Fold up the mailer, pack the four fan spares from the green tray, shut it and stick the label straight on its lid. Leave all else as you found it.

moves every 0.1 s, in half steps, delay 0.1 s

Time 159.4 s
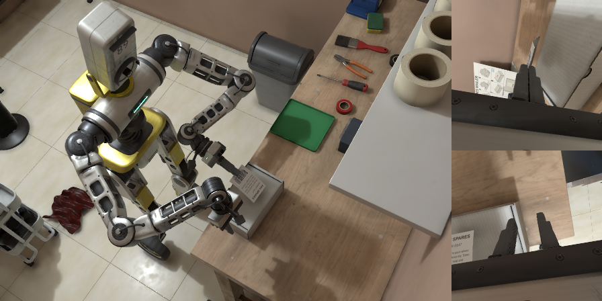C559 R477852388520597486442500418032e399815373 L479848430576536446470593521000e486833517

L479508473
L495502491500502498500
L500502500
hold
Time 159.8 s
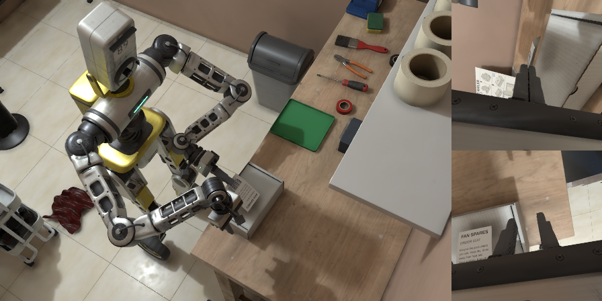C559 R477852388520597486442500418032e399815373 L476849425577534446473594520000e482836509

L500502500
L506510497
R502500502 L513520494
R512506516 L515526494
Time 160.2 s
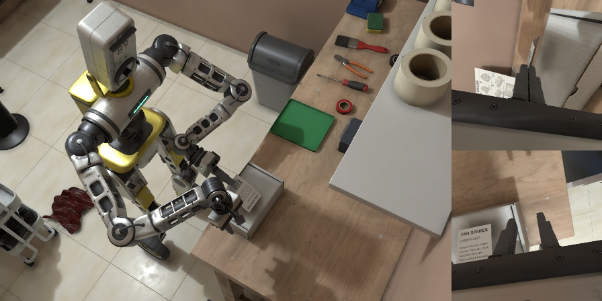C559 R477852388520597486442500418032e399815373 L477851425577534445473594520000e482836509

R526514532 L511528495498500500500
R542522552 L502528500496500498500
R550526565 L496530503497500496500
R550524569 L493530505497500494500
